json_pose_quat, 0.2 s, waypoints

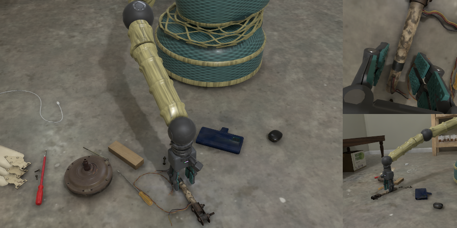R 776 374 40, 1 3 -100, 89 -46 -1, 49. Camera 1393 781 1002, -60 -44 -66, -59 80 0
{"arm": {"position": [0.776, 0.374, 0.040], "rotation": [0.012, -0.853, -0.521, -0.014], "gripper": 0.049}}

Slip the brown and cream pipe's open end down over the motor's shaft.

{"arm": {"position": [0.777, 0.374, 0.026], "rotation": [0.011, -0.851, -0.526, -0.015]}}
